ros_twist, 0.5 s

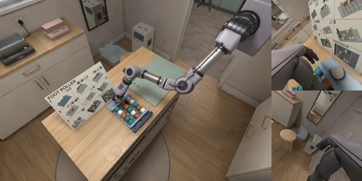R 487 -386 1201, 0 0 -100, 100 0 0, 96, tips 15 -12 123, 26 105 124, 5 106 125, -16 106 122, -40 102 103. L 399 690 976, 1 1 -100, -13 -99 -1, 66, tips 15 -7 124, 24 -87 125, 5 -87 125, -11 -40 66, -27 -38 59. Base. Camera -97 994 1837, 43 -40 -81, -68 -73 0

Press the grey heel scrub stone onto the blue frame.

right_twist: {linear: {x: 0.000, y: 0.000, z: 0.000}, angular: {x: 0.00, y: 0.00, z: 0.00}}
right_gripper: {position: 0.096}
right_thumb: {thumb_x: 0.000, thumb_y: 0.000, thumb_z: 0.000}
right_index: {index_x: 0.000, index_y: 0.000, index_z: 0.000}
right_middle: {middle_x: 0.000, middle_y: 0.000, middle_z: 0.000}
right_ring: {ring_x: 0.000, ring_y: 0.000, ring_z: 0.000}
right_little: {little_x: 0.000, little_y: 0.000, little_z: 0.000}
left_twist: {linear: {x: -0.003, y: 0.000, z: 0.005}, angular: {x: 0.00, y: 0.00, z: 0.00}}
left_gripper: {position: 0.066}
left_thumb: {thumb_x: 0.000, thumb_y: 0.000, thumb_z: 0.000}
left_index: {index_x: 0.000, index_y: 0.000, index_z: 0.000}
left_middle: {middle_x: 0.000, middle_y: 0.000, middle_z: 0.000}
left_ring: {ring_x: 0.000, ring_y: 0.000, ring_z: 0.000}
left_little: {little_x: 0.000, little_y: 0.000, little_z: 0.000}
cmd_vel: {linear: {x: 0.000, y: 0.000}, angular: {z: 0.000}}
